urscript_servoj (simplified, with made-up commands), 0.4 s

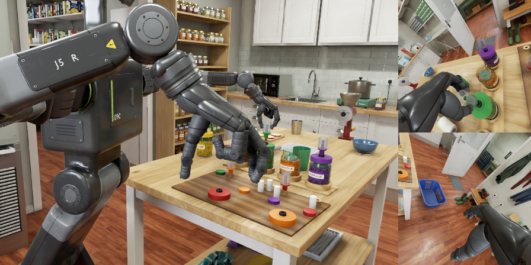R joints 71 82 -49 115 86 -76 18, 415 -363 316, 0 0 -100, 97 26 0, 91, tips 15 -6 124, 24 100 125, 6 100 125, -10 41 66, -21 39 60. L joints 95 88 -94 86 85 -54 9, 447 587 215, 0 -1 -100, -98 -18 0, 26, tips 16 -25 124, 24 -66 126, 6 -66 125, -10 -43 56, -22 -42 51. Torso joints 384. Base. Camera 497 -830 480, -24 95 -21, 97 25 3
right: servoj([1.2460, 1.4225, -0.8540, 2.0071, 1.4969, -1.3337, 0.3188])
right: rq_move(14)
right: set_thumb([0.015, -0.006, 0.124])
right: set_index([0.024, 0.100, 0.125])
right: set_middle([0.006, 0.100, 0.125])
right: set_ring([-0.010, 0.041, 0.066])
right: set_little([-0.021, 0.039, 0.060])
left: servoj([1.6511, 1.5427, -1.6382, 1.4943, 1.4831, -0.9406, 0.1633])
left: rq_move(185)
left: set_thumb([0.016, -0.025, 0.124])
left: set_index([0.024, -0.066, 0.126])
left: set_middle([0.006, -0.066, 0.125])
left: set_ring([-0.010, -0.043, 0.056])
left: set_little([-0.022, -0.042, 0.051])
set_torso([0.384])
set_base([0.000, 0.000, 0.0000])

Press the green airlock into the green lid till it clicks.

right: rq_move(13)
right: set_thumb([0.015, -0.006, 0.125])
left: servoj([1.6132, 1.5502, -1.6595, 1.5014, 1.4826, -0.8691, 0.1707])
left: rq_move(225)
left: set_thumb([0.017, -0.049, 0.117])
left: set_index([0.022, -0.052, 0.121])
left: set_middle([0.006, -0.055, 0.120])
left: set_little([-0.021, -0.041, 0.052])
set_base([0.000, 0.000, 0.0003])
